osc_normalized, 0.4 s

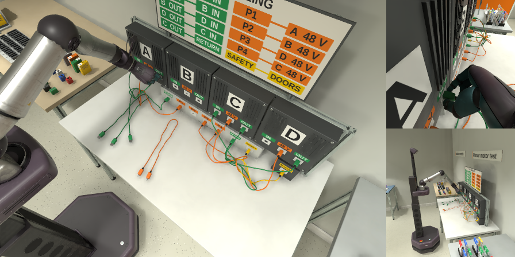R 724 18 973, 57 -2 -82, -3 -100 1, 8, tips 13 32 124, 15 64 126, 6 45 62, -10 43 56, -22 42 51. Base. Camera 145 -603 1760, 47 32 -83, 60 -80 3

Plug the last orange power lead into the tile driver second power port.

[-0.239, 0.027, 0.157, 0.000, 0.000, 0.000, 0.69, 0.011, -0.009, 0.006, 0.002, 0.008, -0.002, 0.001, -0.008, 0.059, 0.001, -0.012, 0.038, 0.002, -0.018, 0.041, 0.000, 0.000, 0.000]
